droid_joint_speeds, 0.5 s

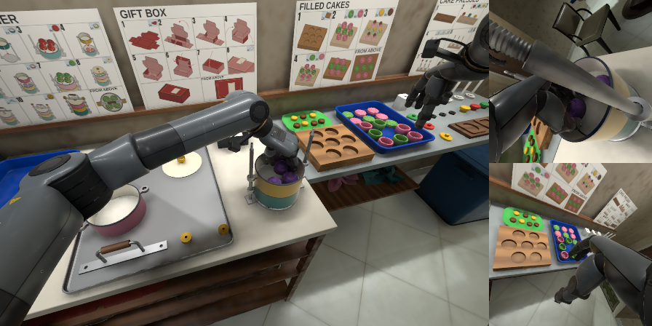R joints 77 114 -66 98 -92 70 -142, 521 -471 261, 0 0 -100, 86 -51 0, 80, tips 17 -1 124, 28 95 125, 6 95 125, -13 40 67. L joints 76 23 -62 81 98 -60 -54, 558 -174 87, 22 -15 -96, 42 91 -5, 23, tips 16 -19 124, 26 -72 125, 6 -44 68, -13 -41 60. Torso joints 573. Base. Head -7 43. Camera 132 -10 512, 72 -9 -69, -12 -99 0

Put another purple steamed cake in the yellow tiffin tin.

[0.00, 0.00, 0.00, 0.00, 0.00, 0.00, 0.00, 0.17, 0.000, 0.000, 0.000, 0.000, 0.000, 0.000, 0.000, 0.000, 0.000, 0.000, 0.000, 0.000, 0.00, 0.00, 0.00, 0.01, 0.00, 0.00, 0.01, 0.70, -0.002, 0.017, 0.001, 0.000, -0.015, 0.001, 0.000, 0.000, 0.000, 0.000, 0.000, 0.000, 0.000, 0.000, 0.000, 0.000, 0.00, 0.00]
